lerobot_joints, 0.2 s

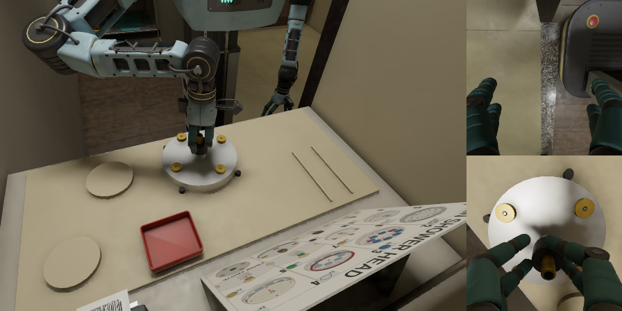R joints 39 57 -56 128 63 -96 87, 359 -197 888, 0 0 -100, 90 -44 0, 16, tips 19 -24 131, 19 8 126, -19 28 132, -19 -23 131. L joints -61 33 -14 98 5 -32 120, 0 312 577, 0 0 -100, 0 -100 0, 112, tips 19 66 131, 19 -66 131, -19 -66 131, -19 66 131. Torso joints 720. Base. Camera 818 -359 1358, -60 33 -73, 41 91 8
{"right_j1.pos": 38.7, "right_j2.pos": 57.2, "right_j3.pos": -55.5, "right_j4.pos": 127.6, "right_j5.pos": 63.3, "right_j6.pos": -95.9, "right_j7.pos": 86.8, "right_grip.pos": 14, "right_thumb_x.pos": 18.6, "right_thumb_y.pos": -24.1, "right_thumb_z.pos": 131.2, "right_index_x.pos": 18.6, "right_index_y.pos": 7.7, "right_index_z.pos": 126.3, "right_middle_x.pos": -18.6, "right_middle_y.pos": 28.4, "right_middle_z.pos": 131.8, "right_ring_x.pos": -18.6, "right_ring_y.pos": -23.0, "right_ring_z.pos": 131.1, "left_j1.pos": -60.8, "left_j2.pos": 32.6, "left_j3.pos": -13.6, "left_j4.pos": 97.9, "left_j5.pos": 5.4, "left_j6.pos": -32.4, "left_j7.pos": 120.3, "left_grip.pos": 100, "left_thumb_x.pos": 18.6, "left_thumb_y.pos": 66.1, "left_thumb_z.pos": 131.0, "left_index_x.pos": 18.6, "left_index_y.pos": -66.1, "left_index_z.pos": 131.0, "left_middle_x.pos": -18.6, "left_middle_y.pos": -66.1, "left_middle_z.pos": 131.0, "left_ring_x.pos": -18.6, "left_ring_y.pos": 66.1, "left_ring_z.pos": 131.0, "t1.pos": 720.0, "forward.pos": 0.0, "left.pos": 0.0, "turn_left.pos": 0.0}

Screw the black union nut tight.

{"right_j1.pos": 40.6, "right_j2.pos": 59.0, "right_j3.pos": -57.3, "right_j4.pos": 127.5, "right_j5.pos": 64.5, "right_j6.pos": -94.5, "right_j7.pos": 62.4, "right_grip.pos": 45, "right_thumb_x.pos": 18.6, "right_thumb_y.pos": -28.8, "right_thumb_z.pos": 131.1, "right_index_x.pos": 18.6, "right_index_y.pos": 39.8, "right_index_z.pos": 131.3, "right_middle_x.pos": -18.6, "right_middle_y.pos": 28.7, "right_middle_z.pos": 130.8, "right_ring_x.pos": -18.6, "right_ring_y.pos": -28.7, "right_ring_z.pos": 131.1, "left_j1.pos": -60.8, "left_j2.pos": 32.5, "left_j3.pos": -13.6, "left_j4.pos": 98.0, "left_j5.pos": 5.4, "left_j6.pos": -32.5, "left_j7.pos": 120.3, "left_grip.pos": 100, "left_thumb_x.pos": 18.6, "left_thumb_y.pos": 66.1, "left_thumb_z.pos": 131.0, "left_index_x.pos": 18.6, "left_index_y.pos": -66.1, "left_index_z.pos": 131.0, "left_middle_x.pos": -18.6, "left_middle_y.pos": -66.1, "left_middle_z.pos": 131.0, "left_ring_x.pos": -18.6, "left_ring_y.pos": 66.2, "left_ring_z.pos": 131.0, "t1.pos": 720.0, "forward.pos": 0.0, "left.pos": 0.0, "turn_left.pos": -0.1}
